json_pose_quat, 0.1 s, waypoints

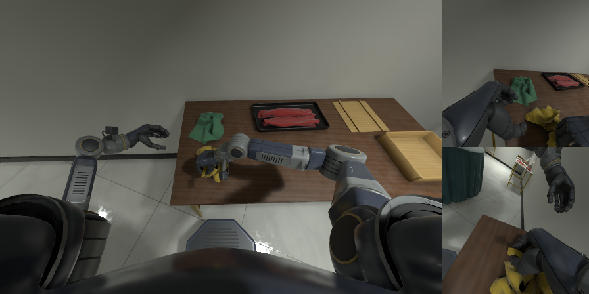R 359 69 63, -11 7 -99, 23 97 4, 0, tips 16 44 122, 21 56 125, 4 56 124, -13 52 122, -28 55 109. L 458 236 172, 1 -78 -62, -100 -1 0, 51, tips 15 -14 124, 21 -80 125, 4 -80 125, -13 -81 121, -27 -82 110. Base. Head 0 57. Camera 103 1 674, 54 0 -84, 0 -100 0
{"right": {"position": [0.359, 0.069, 0.063], "rotation": [0.059, -0.113, -0.991, -0.028], "gripper": 0.000, "thumb": [0.016, 0.044, 0.122], "index": [0.021, 0.056, 0.125], "middle": [0.004, 0.056, 0.124], "ring": [-0.013, 0.052, 0.122], "little": [-0.028, 0.055, 0.109]}, "left": {"position": [0.458, 0.236, 0.172], "rotation": [0.307, 0.638, -0.634, 0.309], "gripper": 0.051, "thumb": [0.015, -0.014, 0.124], "index": [0.021, -0.080, 0.125], "middle": [0.004, -0.080, 0.125], "ring": [-0.013, -0.081, 0.121], "little": [-0.027, -0.082, 0.110]}, "base": [0.000, 0.000, 0.000], "head": [0.002, 0.999]}

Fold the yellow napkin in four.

{"right": {"position": [0.365, 0.060, 0.086], "rotation": [0.082, -0.139, -0.986, -0.043], "thumb": [0.017, 0.050, 0.120], "index": [0.021, 0.051, 0.123], "middle": [0.004, 0.054, 0.123], "little": [-0.028, 0.054, 0.109]}, "left": {"position": [0.458, 0.236, 0.171], "rotation": [0.306, 0.639, -0.635, 0.308], "index": [0.021, -0.079, 0.125], "middle": [0.004, -0.078, 0.125], "ring": [-0.013, -0.079, 0.122], "little": [-0.027, -0.081, 0.110]}, "head": [0.013, 0.989]}
